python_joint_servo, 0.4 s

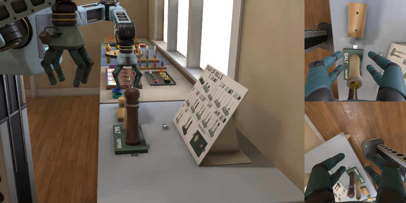R joints 115 95 -89 130 -74 111 50, 314 -361 342, 0 0 -100, -98 21 0, 48, tips 18 -32 131, 19 32 131, -19 32 131, -19 -32 131. L joints 108 58 -116 131 -89 75 87, 363 185 189, 1 -1 -100, 95 30 0, 57, tips 19 37 130, 19 -37 131, -19 -37 131, -19 36 131. Torso joints 754. Base. Camera 606 -1130 542, -10 95 -31, 99 11 1
right.servo_j([2.014, 1.660, -1.550, 2.269, -1.288, 1.942, 0.878])
right.gripper.move(0.048)
right.move_thumb(0.018, -0.032, 0.131)
right.move_index(0.019, 0.032, 0.131)
right.move_middle(-0.019, 0.032, 0.131)
right.move_ring(-0.019, -0.032, 0.131)
left.servo_j([1.890, 1.020, -2.022, 2.278, -1.560, 1.315, 1.526])
left.gripper.move(0.057)
left.move_thumb(0.019, 0.037, 0.130)
left.move_index(0.019, -0.037, 0.131)
left.move_middle(-0.019, -0.037, 0.131)
left.move_ring(-0.019, 0.036, 0.131)
torso.move(0.754)
base.move(0.000, 0.000, 0.000)

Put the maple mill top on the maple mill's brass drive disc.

right.servo_j([2.014, 1.658, -1.550, 2.268, -1.290, 1.942, 0.879])
left.servo_j([1.852, 1.489, -2.133, 2.354, -1.756, 1.352, 1.185])
left.gripper.move(0.058)
left.move_ring(-0.019, 0.037, 0.131)
